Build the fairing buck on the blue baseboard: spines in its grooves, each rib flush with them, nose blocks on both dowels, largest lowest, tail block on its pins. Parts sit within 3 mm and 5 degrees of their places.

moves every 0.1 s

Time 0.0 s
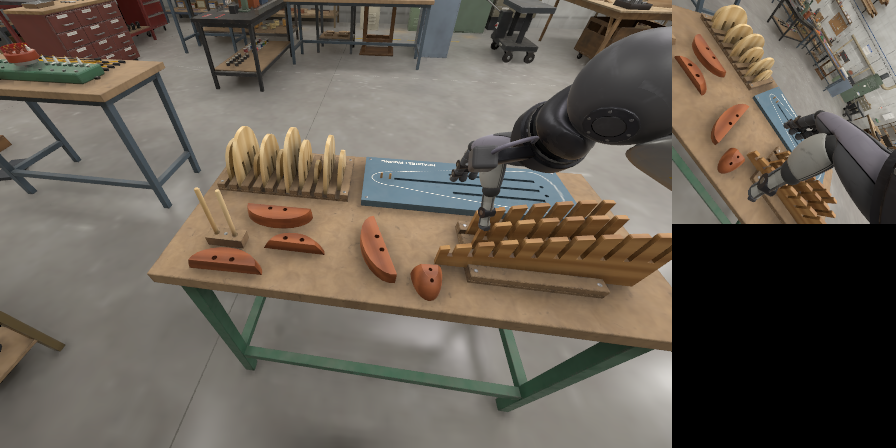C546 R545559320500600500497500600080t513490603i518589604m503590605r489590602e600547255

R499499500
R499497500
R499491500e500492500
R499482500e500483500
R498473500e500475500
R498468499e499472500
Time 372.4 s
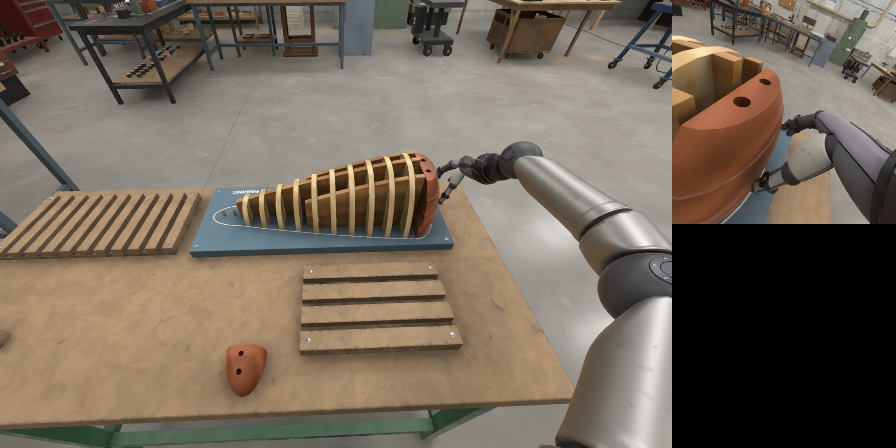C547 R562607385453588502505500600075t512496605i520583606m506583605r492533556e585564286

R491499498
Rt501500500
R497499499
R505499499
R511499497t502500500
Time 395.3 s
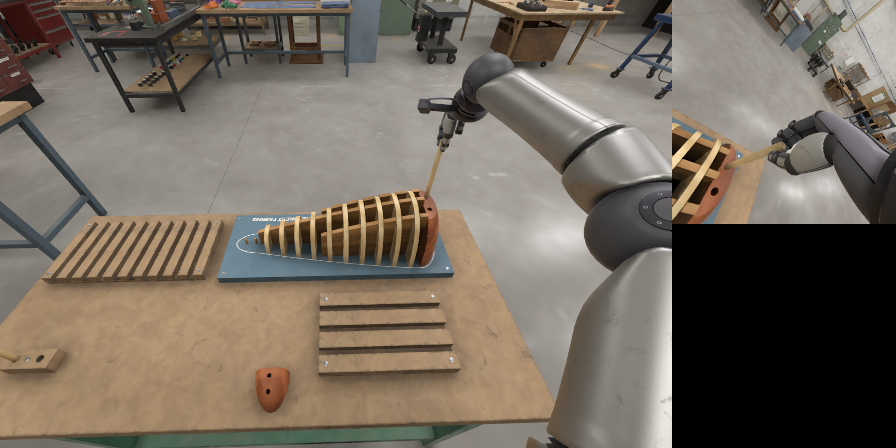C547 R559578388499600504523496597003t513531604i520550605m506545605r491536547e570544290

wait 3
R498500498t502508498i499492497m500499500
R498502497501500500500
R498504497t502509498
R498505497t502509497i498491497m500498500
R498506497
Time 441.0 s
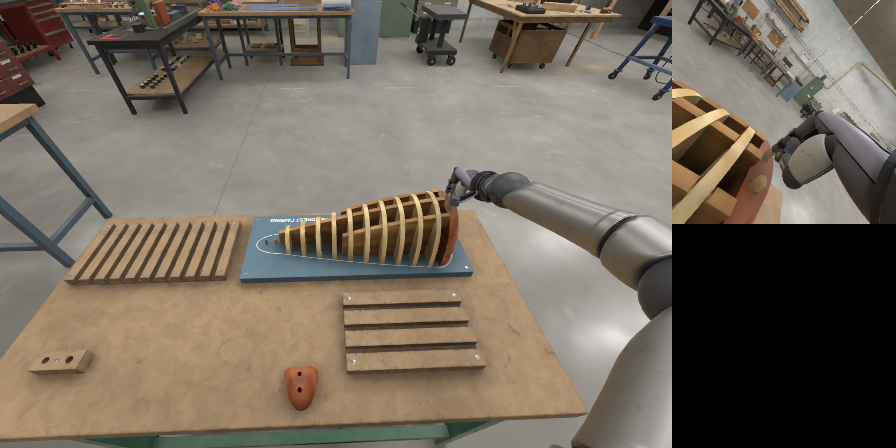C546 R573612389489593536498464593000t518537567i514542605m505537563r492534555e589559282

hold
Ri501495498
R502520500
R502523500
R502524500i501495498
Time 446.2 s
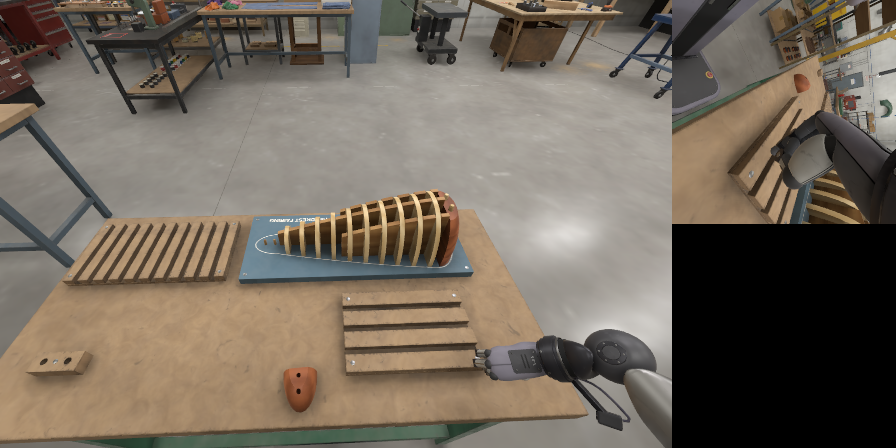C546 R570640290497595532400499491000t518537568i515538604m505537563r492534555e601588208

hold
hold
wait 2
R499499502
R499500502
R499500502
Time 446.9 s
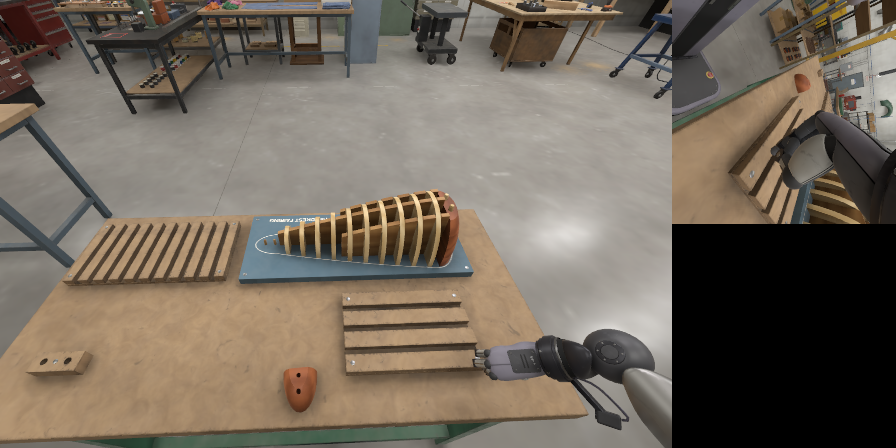C546 R570641290497595531400499492000t518537568i515538604m505537563r492534555e601588209

hold
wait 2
B500502500
B500510500
B500521500
B500532500
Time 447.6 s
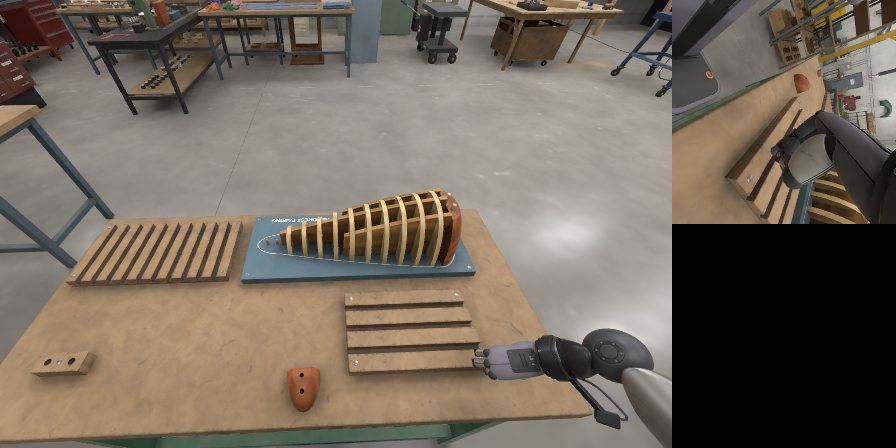C546 R569641290496595531400499492000t518537568i515538604m505537563r492534555e599587209

B500541500
B499550500
B499557500
B499563500
B500567501
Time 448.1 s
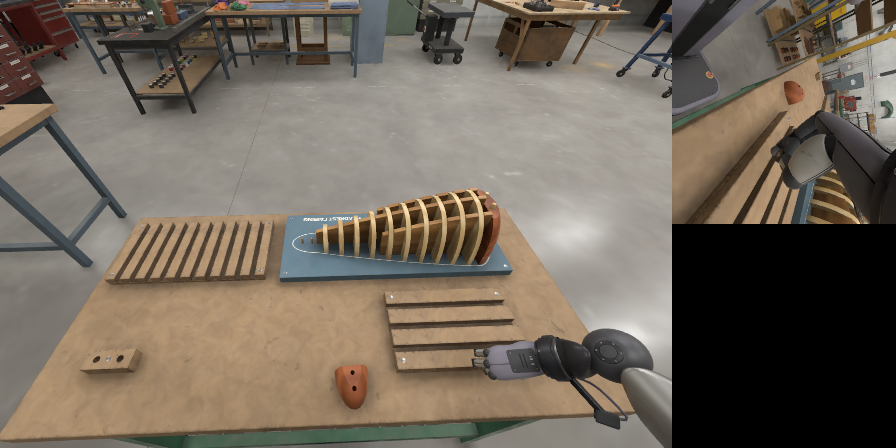C546 R570641290497595531400499492000t518537568i515538604m505537563r492534555e601587209

B500568501
B500568500
B499566500
B499563500
B500558500
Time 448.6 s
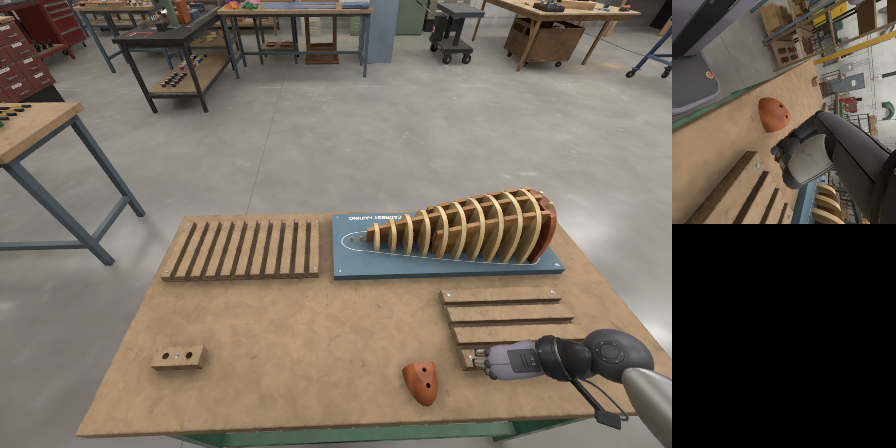C546 R571641290497595531400499492000t518537568i515538604m505537563r492534555e602588209

B500551500
B500542500
B499532500
B500522500
B500512500
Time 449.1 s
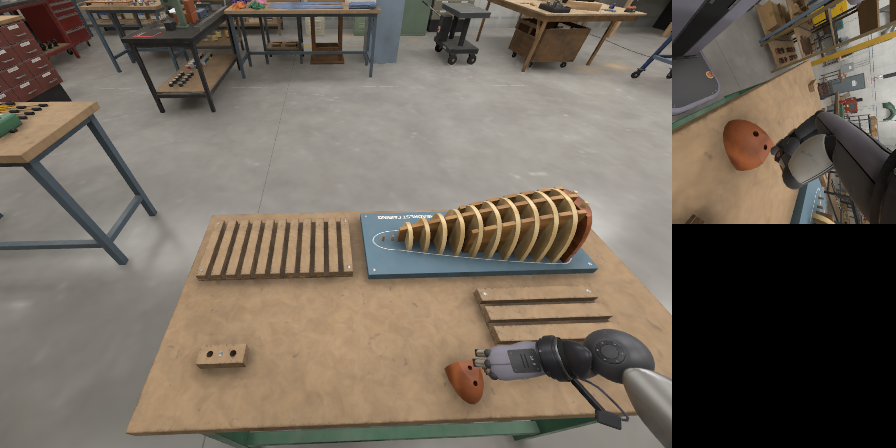C546 R571641290497595531400500492000t518537568i515538604m505537563r492534555e602588209

hold
hold
hold
hold
hold
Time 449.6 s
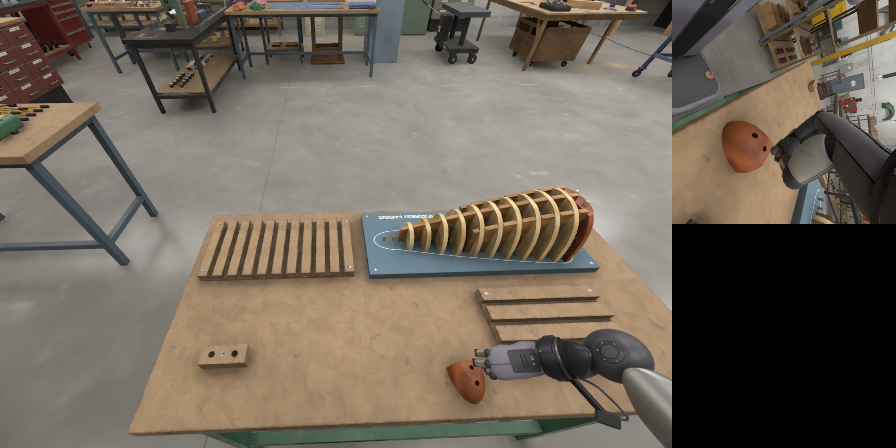C546 R570641290497595531400499492000t518537568i515538604m505537563r492534555e601588209

Ri500502501
Rt499501508i499510503m500500504
Rt498493525i500525504m499504520
Rt496471535i502537502m499525537
Rt496456528i505539498m500545537
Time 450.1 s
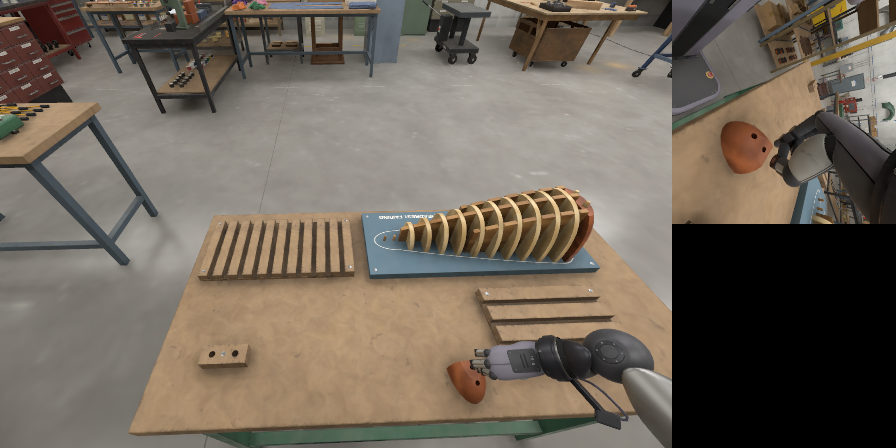C546 R570641290497595531400499492006t516531591i514559608m504541583r492534555e601588209

Rt497461513i503527497m501544522
Rt499475500i504518496m501532506
Rm501516500
Rm500507500
hold
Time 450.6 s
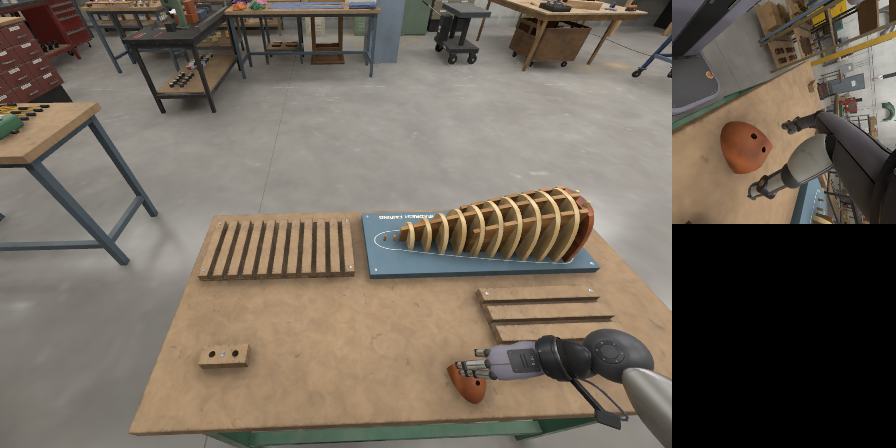C546 R570641290497595531400499492080t513490603i520586605m505589605r492534555e601588209

hold
hold
Ri500503499
hold
Rt499500500
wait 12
R495507502t500502501i500499500m500498500
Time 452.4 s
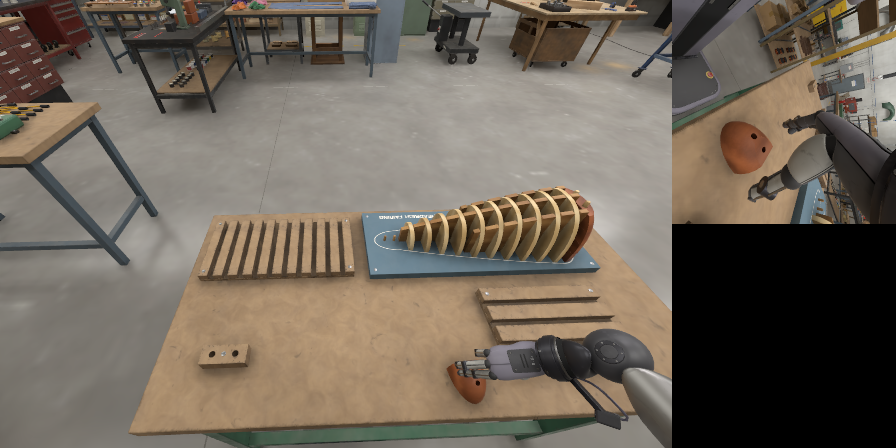C546 R570641290497595531400499492080t512489603i520588605m505589605r492534555e601588209

R491515503499499499500
R491522503
R494524502
R497525501
R498525500
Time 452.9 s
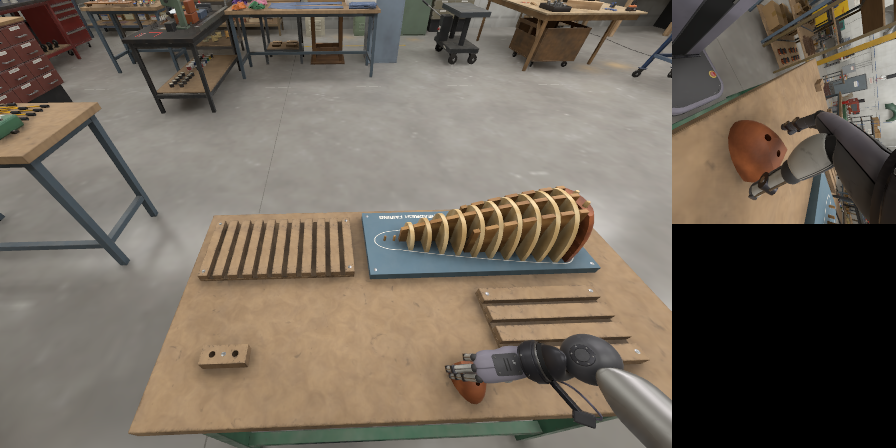C546 R568650291497595530400500491080t512491604i519584606m505588605r492534555e603587213

R499521500
R499516500
R499510500
hold
R499501500
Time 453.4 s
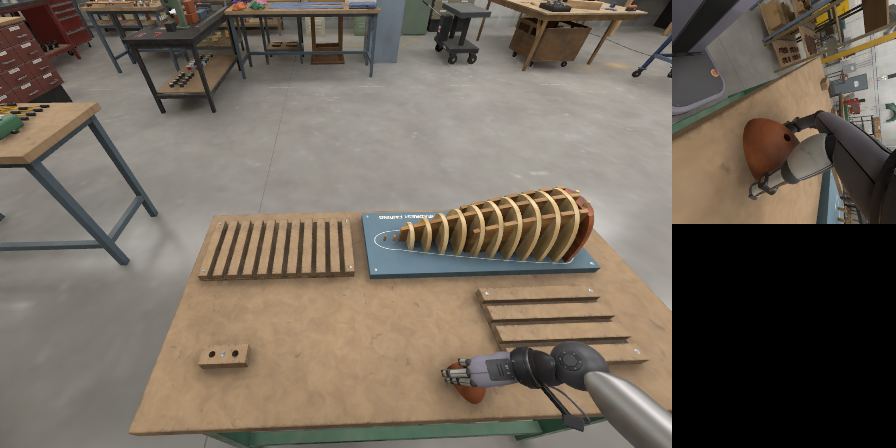C546 R568656291497595531400500491080t512491604i519584606m505588605r492534555e603587215

Rt500504501i500500499m500496500
Rt500505501i500499500
Rt500506500i501500499m500495500
Rt500505500i501502499m500495500
Rt500504500m500495500
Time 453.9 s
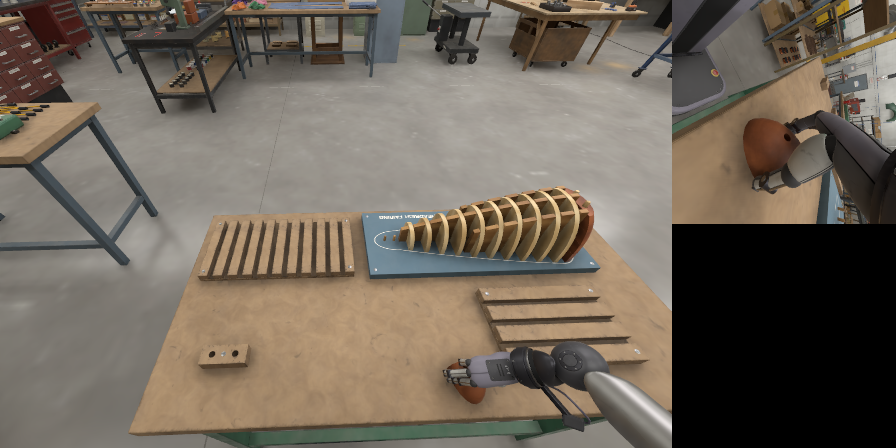C546 R568656291497595531400500491069t513498605i520580607m505581605r492534555e603587215

Rt500505500i500503498m500495500
Ri500508498m500495500
Rt500499500m500495500
Rt500503501i500504499m500498500
Rt500511501i500497501m500495500r500500498
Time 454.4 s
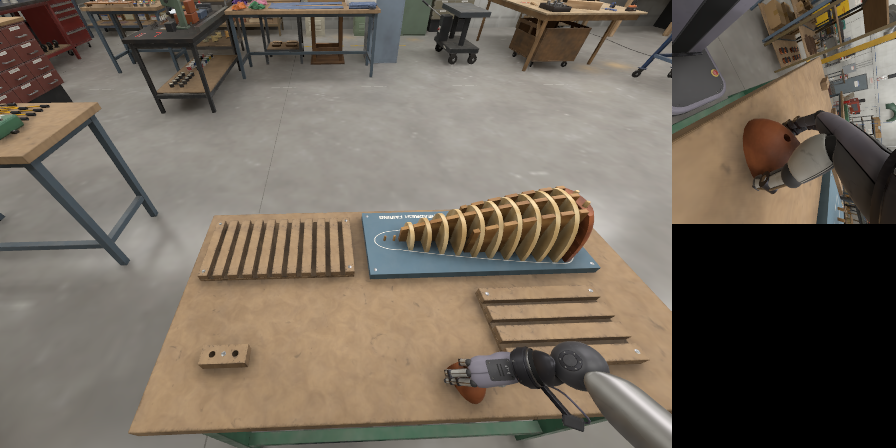C546 R568656291497595531400500491069t513500605i520586605m505578605r492534555e603587215

Rt501520500i500492502m500494499
Rm500492500r500500498
Rm500490499r500500498
Rt500514499i500496500m500487499r500500498
Rr500500498
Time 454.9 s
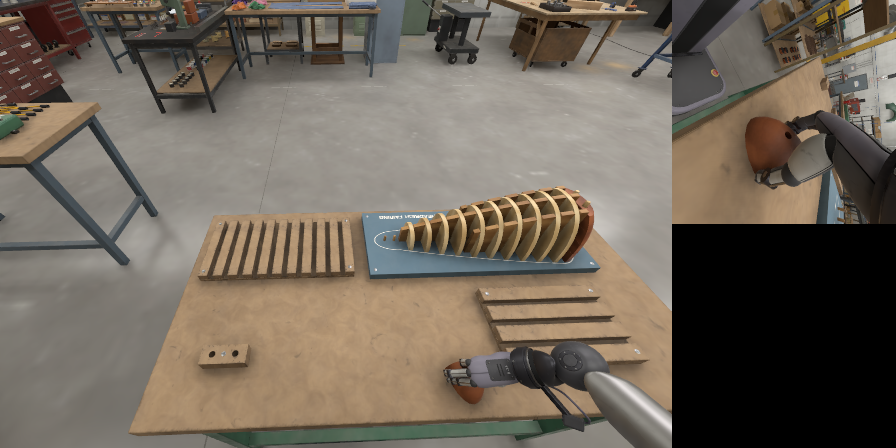C546 R568656291497595531400500491062t513504605i520579607m505580605r492534552e603587215

Rt499514499r500500498
Rr500500498
hold
Ri499498501r500500498
R499494500
R499483500
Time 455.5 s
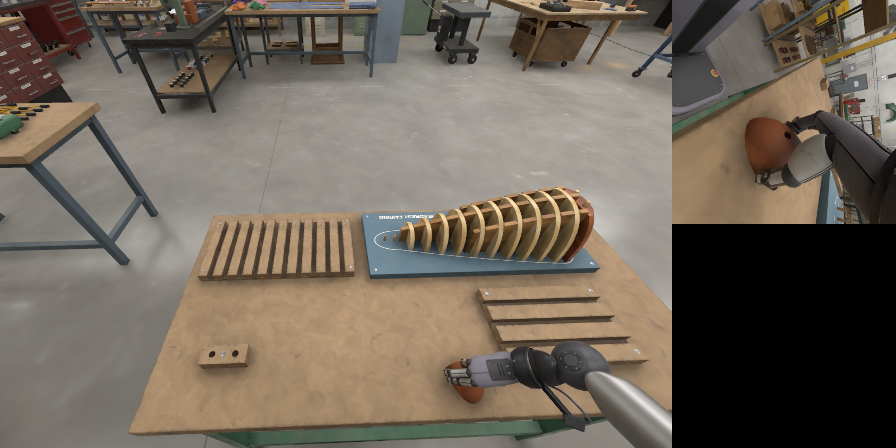C546 R568655291497595530400500491063t513504605i519580607m505579605r492534549e603587215

R499469501r500501499
R499456501
R498452506500503500500
R496457515500507500500
R493469527500513500500i500497500r500501499
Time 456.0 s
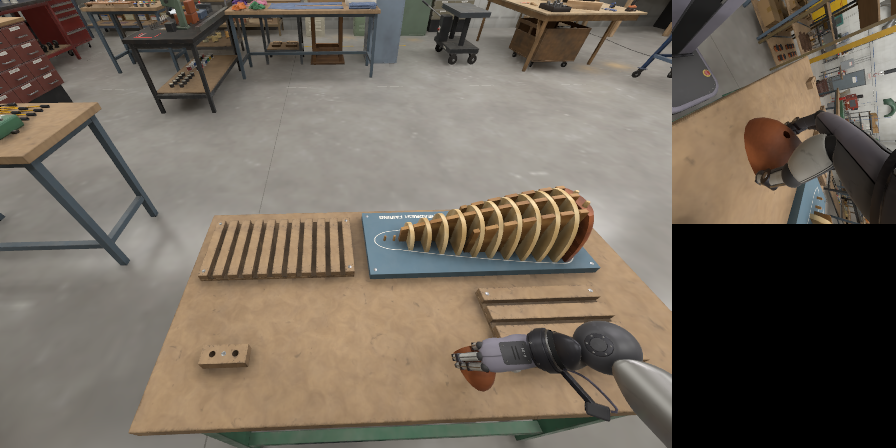C546 R568638294499595531400500496063t513504605i519580607m505579605r492535548e603586212

R491482537500518500500
R490491544500522500500
R489495546500524500500
R488495547501524500500
R488495547501524500500
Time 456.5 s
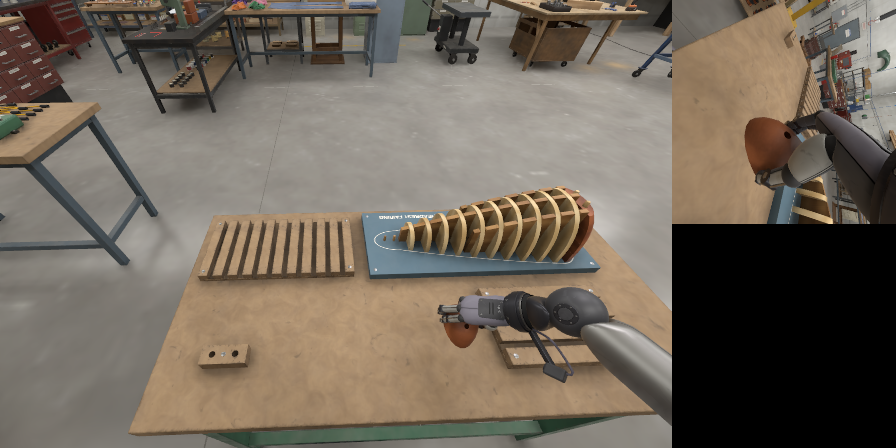C546 R564634312509595529404500528062t513504605i520579607m505579605r492536547e606582225

R489495547501524500500
R489496547500524500500
R489496547500524500500
R489496547501524500500
R489495547501524500500t498515499
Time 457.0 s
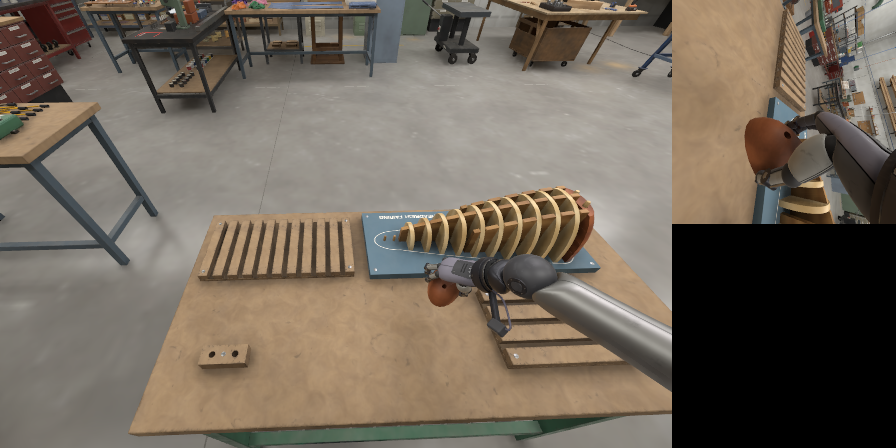C546 R560633332518595524420500560062t513504605i520579607m505579605r492536547e607575244

R489495547501524500500
R489495547501524500500
R489495548500524499500
R489495548500524500500
R490495548501524500500
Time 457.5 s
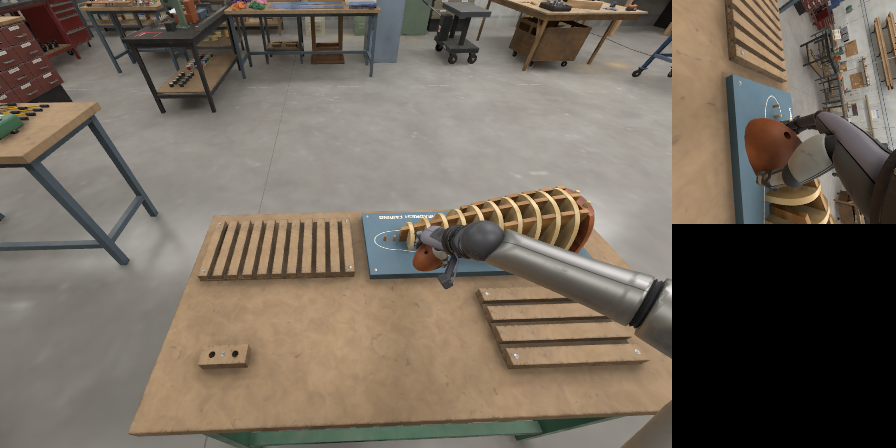C546 R556631352526595516446501584062t511504605i520579607m505579605r492536547e600567266

R490495547501524500500
R490495546501524500500
R489494547501524500500t501515500
R489495546501524499500
R490495544500523499500
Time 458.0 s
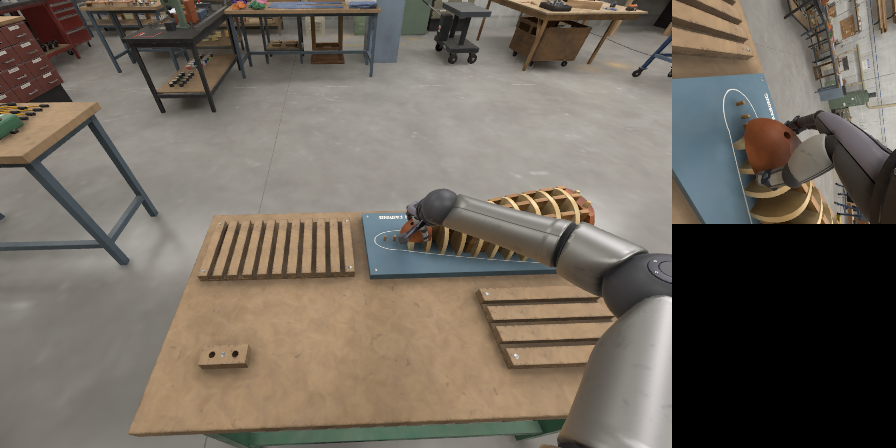C547 R552629372530595506478500598062t512504605i520579607m505579605r492536547e585564285

R491495538500520500500
R493495528501515500500
R496497514501508500500
hold
R500498500
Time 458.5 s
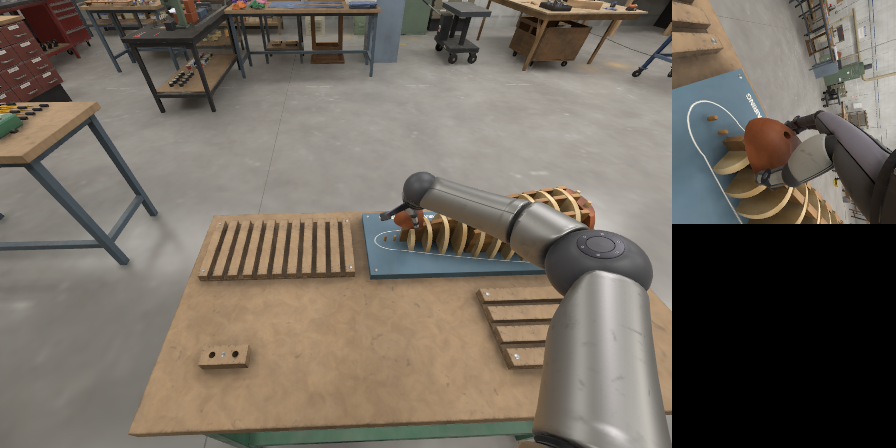C547 R550628381531595501495500600062t512504605i520579607m505579605r492536547e573564294

hold
hold
R498499499 B500501500
B500509500
B501523500
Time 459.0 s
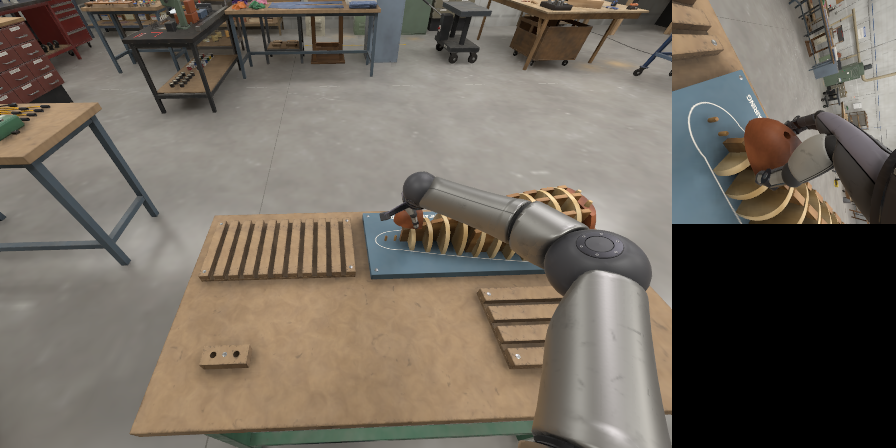C547 R549629381530595501495500600062t512504605i520579607m505579605r492536547e573564294

B501533499
B501533499
B500521500
hold
hold
